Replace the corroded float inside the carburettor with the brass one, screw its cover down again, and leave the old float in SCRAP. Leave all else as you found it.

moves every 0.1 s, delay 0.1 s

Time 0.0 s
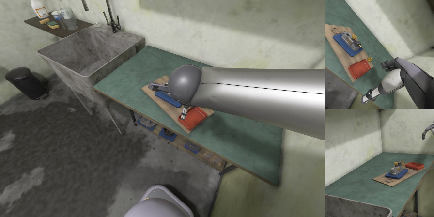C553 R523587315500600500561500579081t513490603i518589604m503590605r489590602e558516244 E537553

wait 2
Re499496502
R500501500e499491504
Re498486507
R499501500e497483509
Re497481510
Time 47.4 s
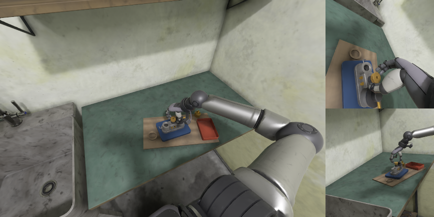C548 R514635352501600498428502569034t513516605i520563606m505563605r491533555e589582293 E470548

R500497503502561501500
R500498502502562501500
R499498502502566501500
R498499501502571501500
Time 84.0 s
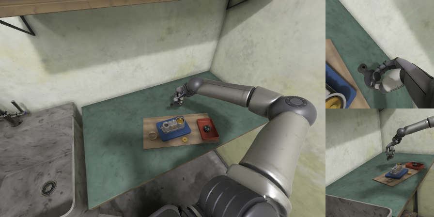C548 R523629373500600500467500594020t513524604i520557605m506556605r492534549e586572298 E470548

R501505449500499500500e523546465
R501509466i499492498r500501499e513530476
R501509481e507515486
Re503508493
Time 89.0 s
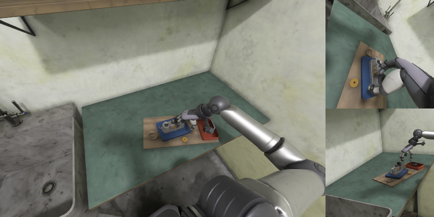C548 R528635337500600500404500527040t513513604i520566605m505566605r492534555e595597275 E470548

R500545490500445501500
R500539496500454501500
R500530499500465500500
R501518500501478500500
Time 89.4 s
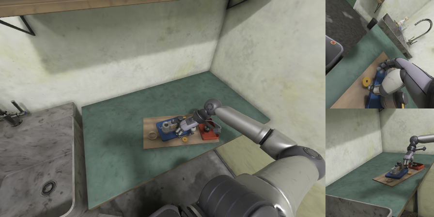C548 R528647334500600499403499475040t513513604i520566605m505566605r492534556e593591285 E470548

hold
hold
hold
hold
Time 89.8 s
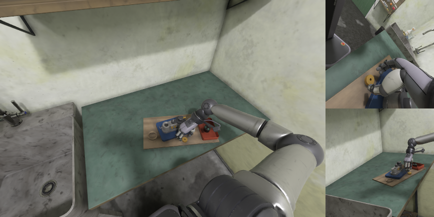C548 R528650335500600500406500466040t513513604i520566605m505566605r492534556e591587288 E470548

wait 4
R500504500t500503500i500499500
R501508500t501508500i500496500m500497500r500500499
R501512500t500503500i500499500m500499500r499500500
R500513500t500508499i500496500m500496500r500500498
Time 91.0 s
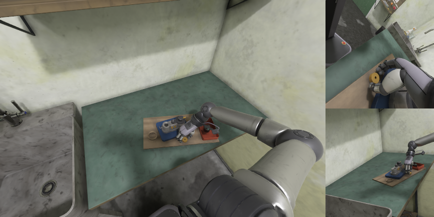C548 R529656335500600500406500466036t512516604i520564605m505564606r492534556e591585291 E470548

hold
hold
hold
Rt501504500i500496500m500495499
Rt501511500i500488500m500488499
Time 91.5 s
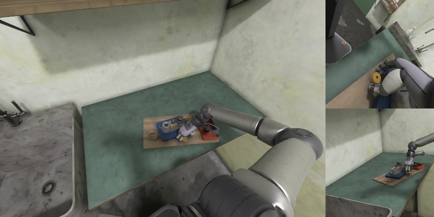C548 R529656335500600500406500466035t512516604i520563605m505563605r492534556e590584291 E470548

Rt501504500i500499500m500498500
Rt500501500i500498500m500498500
Rt500501500i500498500m500499500
R499498500500499500500t500507499i500494499m500495499r500500499
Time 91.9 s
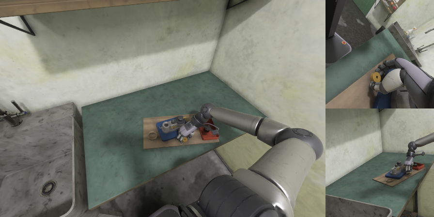C548 R529656335500600500406500466025t513520604i520558605m505558605r492534556e590584291 E470548

R499492500500498500500t501512497i499492498m500493498r500500497
R499484500500494500500t501514496i499493498m499493497
R500471500500480500500t501514496i499493498
R500460499500463499500m500493498r500500498e482451529
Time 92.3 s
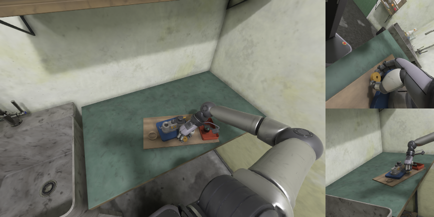C548 R529653335499600500408500460021t513523604i520556605m505556605r492534553e590583291 E470548

R499450500500450499500r500500498
R496447502500443499500r500500498
R489450508499440500500
R483456516499439500500r500500498
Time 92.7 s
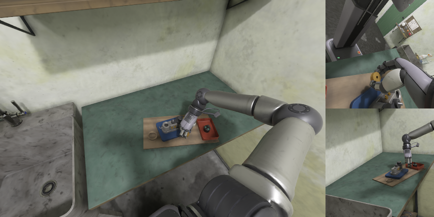C548 R529638336501600501442501419021t513523604i520556605m506556605r492534551e581565303 E470548

R475468526499438500500
R468480533499438500500
R464491537499438500500r500501498
R464498536499441500500
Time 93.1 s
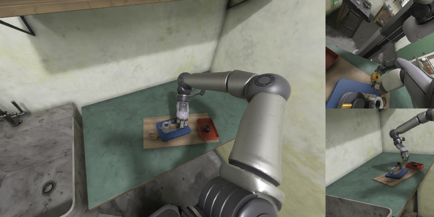C548 R522630345501600500502500400021t513523604i520556605m506556605r492534549e558555315 E470548

R470505529499452500500
R479509520500465500500
R488509510500479500500r500501499
hold
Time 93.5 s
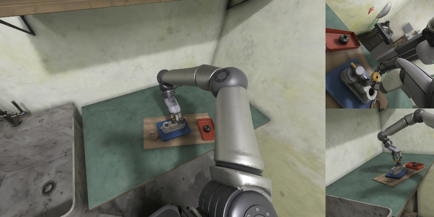C548 R514632352501600499544499410021t513523604i520556605m506556605r492535547e542557321 E470548

R498502501
hold
hold
hold
hold
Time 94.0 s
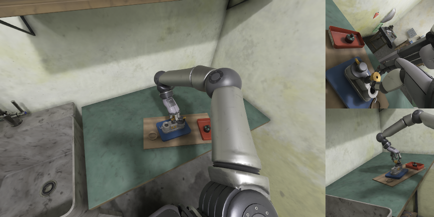C548 R514633353501600500548499412021t513523604i520556605m506556605r492536547e540557321 E470548

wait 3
R501500499
R501502500
R501504500
R501506500
R500506499
R500506499
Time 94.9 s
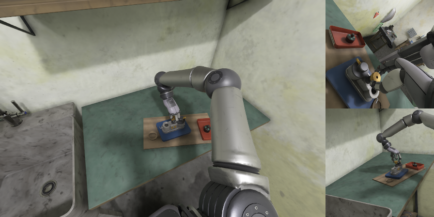C548 R514635353500600500548500412021t513523604i520556605m506556605r492536547e540558321 E470548

hold
hold
hold
hold
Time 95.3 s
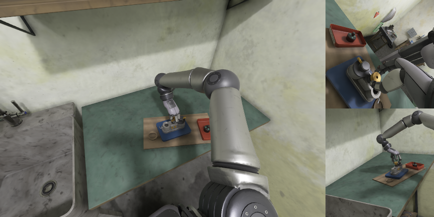C548 R514636353500600500548499412021t513523604i520556605m505556605r492536547e540559321 E470548

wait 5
Rt501514496m499492497
Re494494499
Re489489498
Re484485497
R499499498500503500500e484486497
R499499499500511500500e491493498
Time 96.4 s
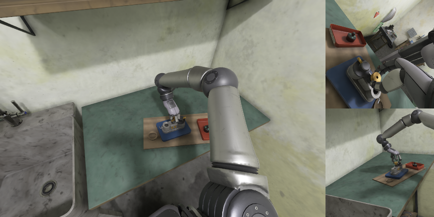C548 R514636353500600500548499412021t513523604i520556605m505556605r492536547e536555321 E470548

R499499498500525500500
R499499498501544500500
R499499498501562500500
R499499498501573500500
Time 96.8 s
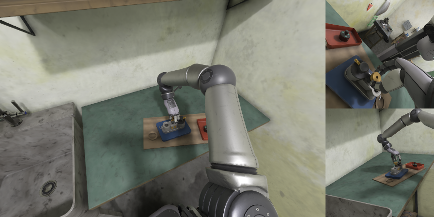C548 R514636353500600500522500402021t513522604i520556605m505555605r492536547e538555321 E470548

R499499499500578500500
R499499499500580501500
R499499499499581501500
R499499499500581501500
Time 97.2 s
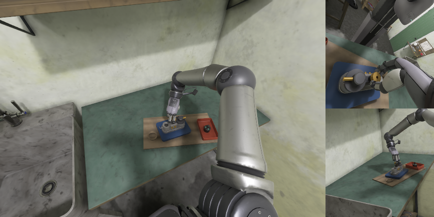C548 R514636353501600501445501416021t513522604i520556605m505555605r492536547e553553317 E470548

R499499499499581501500e547478469
R499499499500581501500
R499499499500581501500
R499499499500581501500
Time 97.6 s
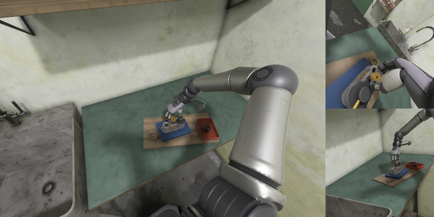C548 R513636353501600500401501485021t513522604i520555605m505555605r492536547e565546307 E470548

R499499500500581501500
R499499500500582501500
R500499500500582500500
R500499500501581499500e449470502
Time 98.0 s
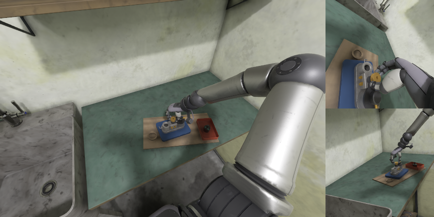C548 R513636353499600499424500564021t512521604i520554605m505555605r492536547e561535303 E470548

R500500500501581499500
R500500499501581498500
R500500499500581499500t501516496e425489510
R500500499500580499500i499494499m501494498
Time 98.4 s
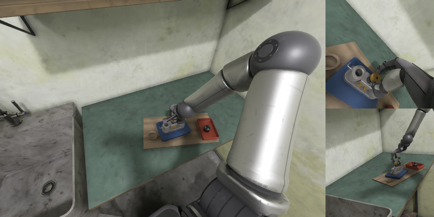C548 R514636354499600499498501600021t513521604i520555605m505555605r492536547e542528305 E470548

R500500499500580499500e445508512
R499500498500580499500e461518516
R499500498500581499500
R498501497499581500500
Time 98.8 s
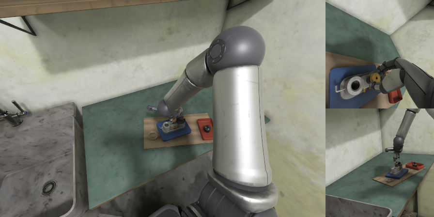C548 R515636354500600501573499568021t512521605i520554605m506554605r492536547e529532309 E470548

R498501497499577500500
R498500497499566501500
R498500498499550501500
R498500498499531501500
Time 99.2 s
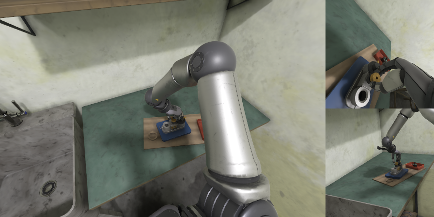C548 R515636353500600500600500497021t512521604i520554605m506555605r492536547e525540314 E470548

hold
R498500498500506500500t503516495
hold
hold
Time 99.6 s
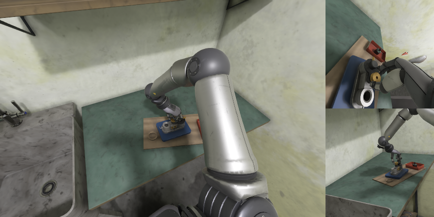C548 R514636353500600500597500477021t513522604i520555605m506555605r492536547e525542315 E470548

hold
Rt500510498i499495499m499495499
R499500499500498500500t500502500i500499500m500499500
R499500499500494500500t500499500i500501500m500501500
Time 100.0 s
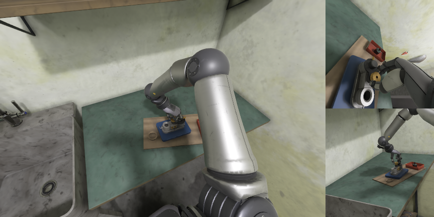C548 R514636353500600500597500478022t514522604i520556606m505556605r492536547e525542315 E470548

R499500499500488500500t500498500i500502500m501502500
R499498499500475500500t500497500i500503500m500503500
R500497500500460500500t499495500i500506500m500505500r500500501
R500495500500443500500m500506500r500499504
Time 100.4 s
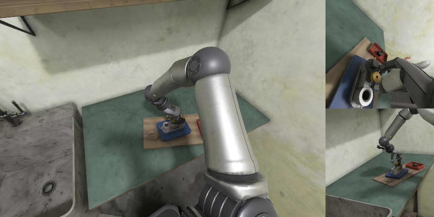C548 R514636353500600500600500498029t514518604i520560606m506560605r492536547e525540314 E470548

R500494499500430500500m500503500r500499504
R500495498500422500500i500501500r500499505
R499496498500418500500r500499505
R498498497500416500500
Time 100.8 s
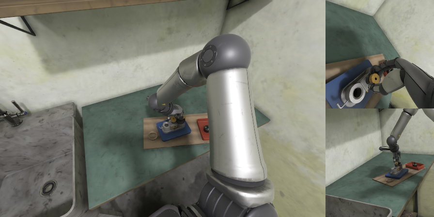C548 R515635354500600500574500567035t513516604i520563606m506563605r492534553e532531308 E470548

R497499497500416500500
R498499496499416500500r500500501
R498500496499416500500
R498500496500415500500
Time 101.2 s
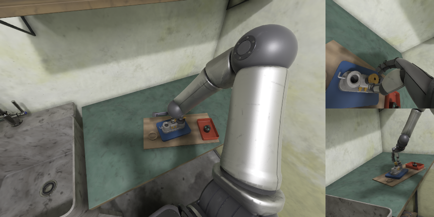C548 R514635354500600499497501600035t513516604i520563606m506563605r492534555e547528304 E470548

R499500496501415500500
R500500497501415499500
R501500497501416499500e537534505
R502501498501416499500
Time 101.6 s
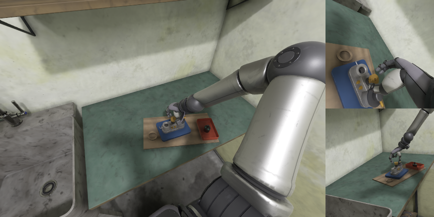C548 R513635354500600500421500561035t513516604i520563606m506563605r492534555e563536302 E470548

R502500498500416499500
R503500498500416500500e490536528
R503499498499416500500
R502499498499416500500
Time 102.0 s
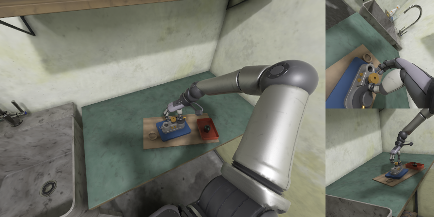C548 R514635353501600501403501478035t513516604i520563606m506563605r492534555e563546309 E470548

R500499498499416500500
R499499498499416500500
R498499498499416500500
R498500498498416500500
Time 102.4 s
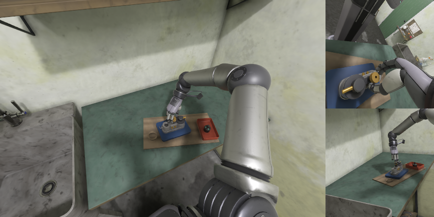C548 R514635353500600501455501411035t513516604i520563606m506563605r492534555e549553318 E470548

R498501498498418500500
R499502498499429499500
R499503498499444499500
R500502499500465500500
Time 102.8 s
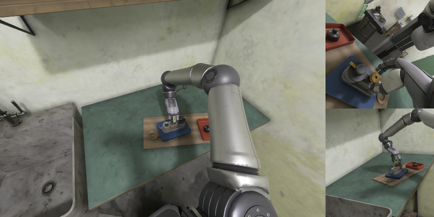C548 R514636353500600500531500405035t513516604i520563606m506563605r492534555e536554320 E470548

R500501499500481500500
hold
hold
hold
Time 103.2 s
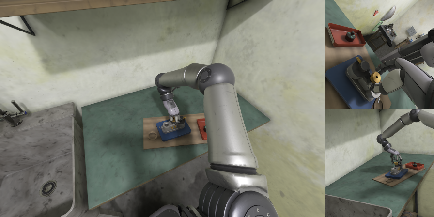C548 R514636353500600500546500411035t513516604i520563606m506563605r492534555e534554320 E470548

hold
Rt500504500i500494500m499495500
R500499499500501500500t500510500i500493500
R500499499500502500500t499505500i500493500m500494500
R500499499500504500500t499504500i500494500m500494500
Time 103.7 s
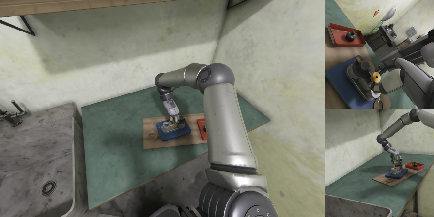C548 R514636353500600500546500411025t513521605i520558606m505559606r492534555e534554320 E470548

R500500498500508500500t500501499i500497499m500499499
R499500499500515500500t501507498i499496498m500498498
R499500499500528500500t501514497i499494498m500495498r500500498
R499499499500543500500t502517496i499492498m500493498
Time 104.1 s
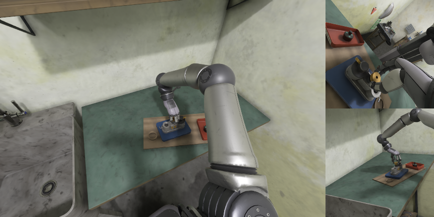C548 R514636353500600500537500407022t513521604i520556605m505557605r492534555e535555321 E470548

R500499499500559500500r500500497
R500499499500570500500i498491498
R500499499500578500500r500500498
R500499499500581500500r500500498
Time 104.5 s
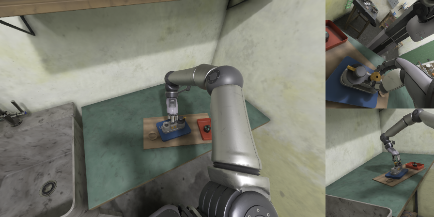C548 R514636353500600501480501402021t513523604i521555606m505556605r492534552e545555319 E470548

R500499499500583500500
R499499499500583501500r500500498e554481471
R499499499500584501500
R499499499500584501500m500493497r500501498
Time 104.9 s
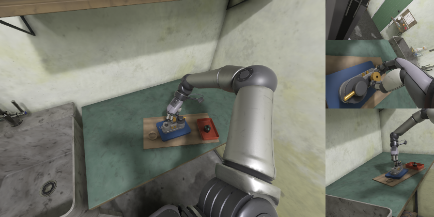C548 R514636353501600501413501451021t513523604i520556606m505556605r492534550e561549312 E470548

R499499499500584501500
R499499499500583501500
R499499499500583501500m499494498r500501499
R499499500501583501500
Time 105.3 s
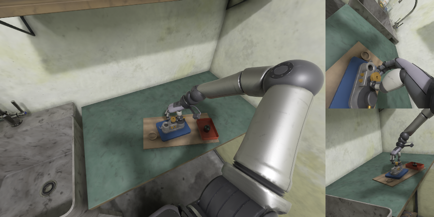C548 R513637353501600499407501535021t512522605i520555606m505556605r492535548e565539304 E470548

R500499500501584500500e459469499
R500499500501584499500t504517495i499493498r500501499
R501499500500583499500
R500499499500583498500e428486510
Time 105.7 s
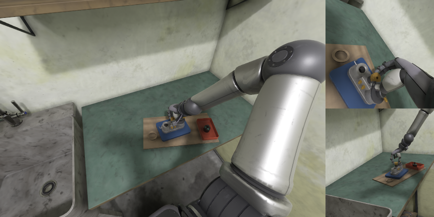C548 R513637354499600499467500595021t512522605i520554606m504555605r492536547e551531304 E470548

R500499499501583498500
R499500499501583498500
R499500499501583499500
R498500499500583500500t501517495m501497499
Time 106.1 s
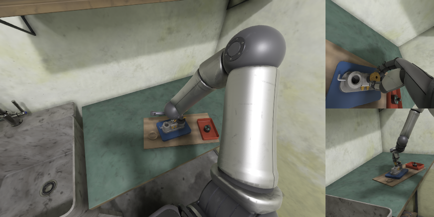C548 R515636354500600500551500586021t514521605i520554606m504554604r492537547e533530308 E470548

R498500499500583500500
R497500498499581501500
R497500498499570500500
R497500498499555501500
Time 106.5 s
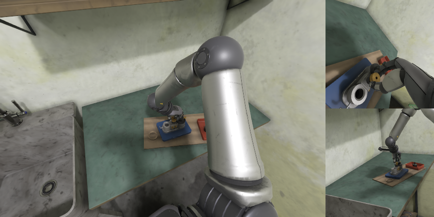C548 R515636353500600501598499517021t513521605i520554605m505554605r492537547e526538313 E470548

R497500499499535500500
Rt503519495
hold
hold
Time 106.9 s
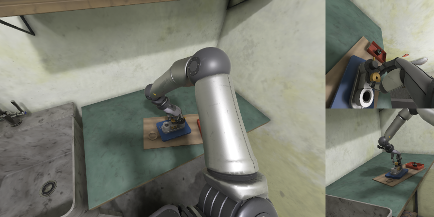C548 R514636353501600500598499478021t513521605i520554606m505555605r492537547e525542315 E470548

Rt502517495
hold
Rt502513497i499494498m500497499
Rt501504499i500498499m500499499
R499500499501497501500t500499500i500501500m500501500
R499500499501493501500t500498500i500502500m500502500
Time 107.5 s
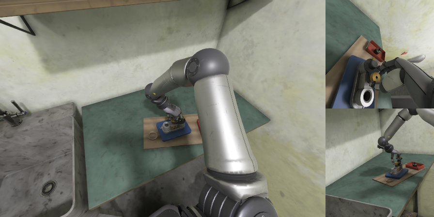C548 R514636353501600499597499477022t513520605i521555605m505555605r492537547e525542315 E470548

R498499500500487501500t500497500i500504500m500504500
R498498500500474500500t500497500i500505500m500505500
R498496500500460500500t500496500i500506500m500505500r500499504
R499495499500444500500t500498500i499504500r500497505
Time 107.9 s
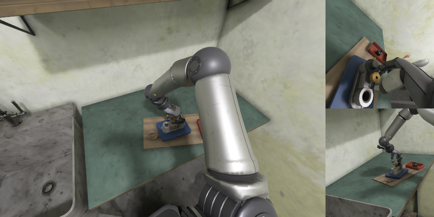C548 R514636353500600500600500493030t513517605i521560606m505560605r492537547e525540314 E470548

R499494499500432500500r500498505e513470480
R499495499500424500500r500499504
R498497498500420500500r500500504
R498498497500419500500
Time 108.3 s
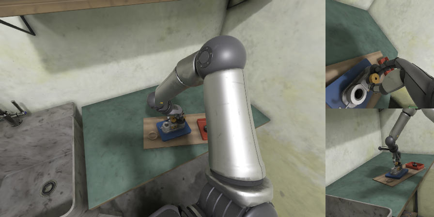C548 R514635354500600500582500558034t513516605i520563606m505562605r492534553e530531308 E470548

R498499496499419500500e548488485
R498500496499418500500e561497488
R498500496499418500500e569507489
R498500497500418500500
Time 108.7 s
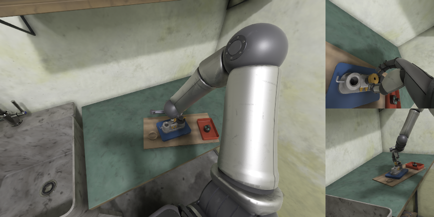C548 R514635354500600500511501599034t513516605i520563606m505562605r492534555e546528304 E470548

R499500497501418500500
R500500497501418500500
R501500497501418499500
R502500498501418499500
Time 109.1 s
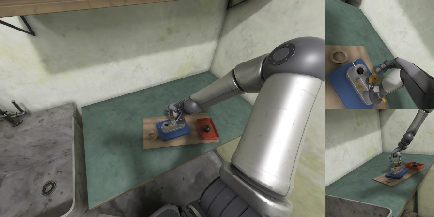C548 R513635354499600500432500574034t513516605i520563606m505562605r492534555e563535302 E470548

R502500498500419499500e513537518
R502500498500419499500
R502500498500419499500e481533530
R502499498499419500500
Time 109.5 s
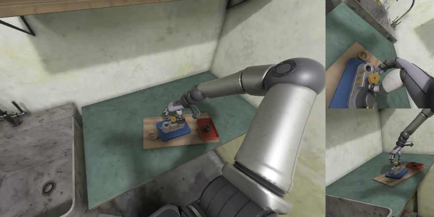C548 R513635353501600500400501498034t513516605i520563606m505562605r492534555e564546308 E470548

R501499498499419500500
R500499498498419500500
R499499498498418500500
R498500498498418500500
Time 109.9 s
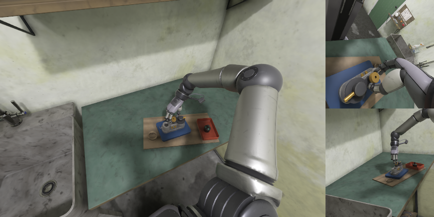C548 R514635353501600501436501423034t513516605i520563606m505562605r492534555e551553317 E470548

R498501498498421500500
R498503498499432500500
R499503498499446500500
R499502499499465500500
